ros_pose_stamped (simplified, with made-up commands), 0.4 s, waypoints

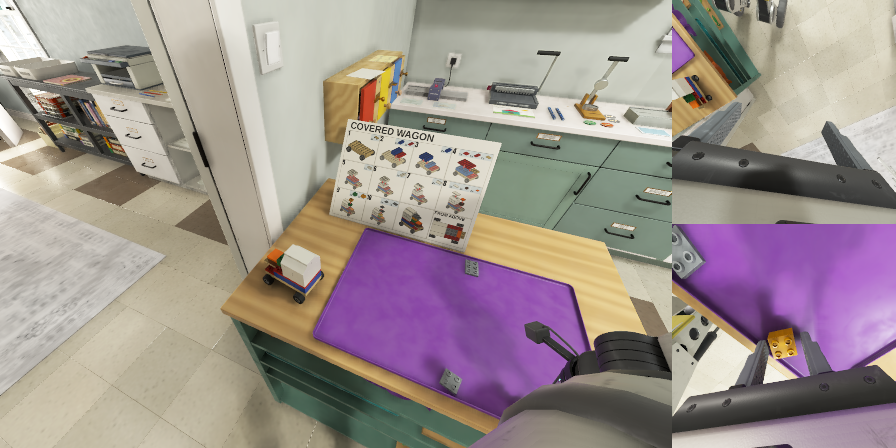R 80 -398 25, 0 0 -100, 18 -98 0, 44. L 359 291 422, 0 0 -100, 0 100 0, 110. Base. Head -24 42. Camera 116 -34 559, 68 -30 -67, -41 -91 0
right_pose: {position: {x: 0.0802, y: -0.3979, z: 0.0248}, orientation: {x: 0.996, y: 0.092, z: -0.001, w: 0.001}}
right_gripper: {position: 0.0443}
left_pose: {position: {x: 0.3593, y: 0.2910, z: 0.4219}, orientation: {x: -0.001, y: 1.000, z: 0.000, w: 0.000}}
left_gripper: {position: 0.1100}
base: {forward: 0.0000, left: 0.0000, turn_left: 0.000}
head: {pan: -0.417, tilt: 0.735}

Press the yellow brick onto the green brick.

right_pose: {position: {x: 0.0799, y: -0.3972, z: 0.0248}, orientation: {x: 0.996, y: 0.092, z: -0.001, w: 0.000}}
right_gripper: {position: 0.0082}
left_pose: {position: {x: 0.3591, y: 0.2909, z: 0.4221}, orientation: {x: -0.001, y: 1.000, z: 0.000, w: 0.000}}
base: {forward: 0.0001, left: 0.0000, turn_left: 0.000}
